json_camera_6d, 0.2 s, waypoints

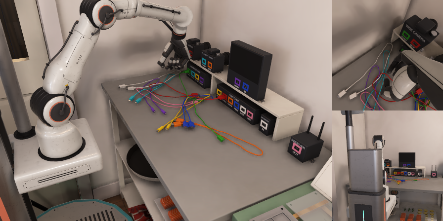R -11 -210 1446, -53 80 28, 53 5 84, 10, tips 25 44 154, 25 89 157, 9 62 105, -14 57 94, -30 56 84. Base. Camera 1504, -1 -86 -51
{"arm": {"position": [-0.011, -0.210, 1.446], "rotation": [-0.661, -0.595, 0.457, 0.535, 0.053, 0.843], "gripper": 0.010, "thumb": [0.025, 0.044, 0.154], "index": [0.025, 0.089, 0.157], "middle": [0.009, 0.062, 0.105], "ring": [-0.014, 0.057, 0.094], "little": [-0.030, 0.056, 0.084]}, "base": [0.000, 0.000, 0.000]}

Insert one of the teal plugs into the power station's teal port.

{"arm": {"position": [-0.021, -0.202, 1.435], "rotation": [-0.787, -0.554, 0.272, 0.341, -0.023, 0.940], "gripper": 0.010, "thumb": [0.024, 0.044, 0.155], "index": [0.025, 0.090, 0.156], "middle": [0.009, 0.062, 0.105], "ring": [-0.014, 0.057, 0.094], "little": [-0.030, 0.056, 0.084]}, "base": [0.000, 0.000, 0.000]}
